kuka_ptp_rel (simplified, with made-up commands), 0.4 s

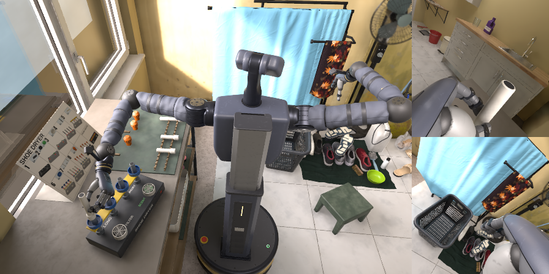R joints 36 117 -32 119 102 -50 16, 411 -459 262, 0 0 -100, 100 0 0, 96, tips 15 -12 123, 21 106 124, 4 106 125, -13 107 122, -28 104 102. L joints 84 72 102 107 -122 -16 112, -366 569 237, -79 46 -42, 51 86 -1, 15, tips 14 -32 124, 19 -61 125, 7 -61 125, -10 -42 57, -21 -41 52. Torso joints 649. Base. Camera -861 75 1113, 71 9 -70, 11 -99 -1

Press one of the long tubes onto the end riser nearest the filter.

R: PTP_REL {A1 0.07, A2 0.18, A3 0.10, A4 0.26, A5 -0.01, A6 -0.03, A7 0.21}
L: PTP_REL {A1 -1.81, A2 0.26, A3 3.03, A4 -0.68, A5 -1.80, A6 0.65, A7 2.65}
L: GRIP(0.1)
L: SET_index({index_x 0.2, index_y 1.9, index_z -0.7})
L: SET_little({little_x -0.4, little_y -0.1, little_z -1.1})
